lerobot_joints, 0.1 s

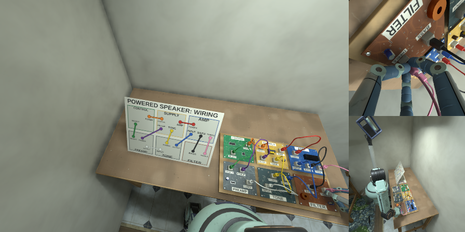R joints 78 53 103 57 52 -149, 225 -416 52, 55 28 -79, 73 29 62, 4, tips 0 -1 141, 13 4 146, -13 6 146. Torso joints 316. Base. Camera 37 224 754, 53 11 -84, 20 -98 0
{"j1.pos": 77.9, "j2.pos": 53.2, "j3.pos": 102.9, "j4.pos": 56.8, "j5.pos": 51.9, "j6.pos": -148.5, "grip.pos": 3, "thumb_x.pos": 0.0, "thumb_y.pos": -1.4, "thumb_z.pos": 141.1, "index_x.pos": 13.2, "index_y.pos": 4.0, "index_z.pos": 146.3, "middle_x.pos": -13.1, "middle_y.pos": 6.1, "middle_z.pos": 146.1, "t1.pos": 315.7, "forward.pos": 0.0, "left.pos": 0.0, "turn_left.pos": 0.0}

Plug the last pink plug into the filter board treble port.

{"j1.pos": 78.6, "j2.pos": 52.1, "j3.pos": 103.0, "j4.pos": 55.4, "j5.pos": 52.7, "j6.pos": -147.7, "grip.pos": 13, "thumb_x.pos": 0.0, "thumb_y.pos": -14.4, "thumb_z.pos": 143.1, "index_x.pos": 19.2, "index_y.pos": 9.0, "index_z.pos": 146.3, "middle_x.pos": -20.1, "middle_y.pos": 11.1, "middle_z.pos": 146.1, "t1.pos": 315.8, "forward.pos": 0.0, "left.pos": 0.1, "turn_left.pos": 0.0}
